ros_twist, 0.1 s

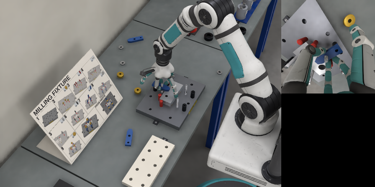R 519 -195 76, 1 2 -100, -6 -100 -2, 26, tips 0 -23 147, 89 -29 145, 11 17 146, -11 16 146, -89 -29 145. Base. Camera 25 975 1497, 30 -58 -76, -90 -44 -2

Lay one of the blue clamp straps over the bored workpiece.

twist: {linear: {x: 0.000, y: 0.000, z: 0.000}, angular: {x: 0.00, y: 0.00, z: 0.00}}
gripper: {position: 0.031}
thumb: {thumb_x: 0.000, thumb_y: -0.032, thumb_z: 0.010}
index: {index_x: 0.016, index_y: 0.002, index_z: -0.010}
middle: {middle_x: 0.022, middle_y: 0.023, middle_z: 0.000}
ring: {ring_x: -0.021, ring_y: 0.022, ring_z: 0.000}
little: {little_x: -0.019, little_y: 0.001, little_z: -0.009}
cmd_vel: {linear: {x: 0.000, y: 0.000}, angular: {z: 0.00}}
